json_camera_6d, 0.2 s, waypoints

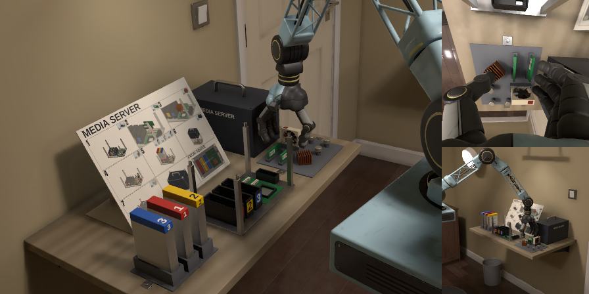R 197 -31 1577, 3 87 49, -82 -26 51, 82, tips 0 -54 176, 30 51 178, 0 51 178, -30 51 178. Base. Camera 796, -8 -88 -46
{"arm": {"position": [0.197, -0.031, 1.577], "rotation": [-0.576, 0.414, -0.705, -0.817, -0.261, 0.514], "gripper": 0.082, "thumb": [0.000, -0.054, 0.176], "index": [0.030, 0.051, 0.178], "middle": [0.000, 0.051, 0.178], "ring": [-0.030, 0.051, 0.178]}, "base": [0.000, 0.000, 0.000]}

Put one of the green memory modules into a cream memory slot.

{"arm": {"position": [0.198, -0.029, 1.578], "rotation": [-0.576, 0.414, -0.705, -0.817, -0.261, 0.514], "gripper": 0.062, "thumb": [0.000, -0.042, 0.176], "index": [0.030, 0.040, 0.178], "middle": [0.000, 0.040, 0.178], "ring": [-0.030, 0.040, 0.178]}, "base": [0.000, 0.000, 0.000]}
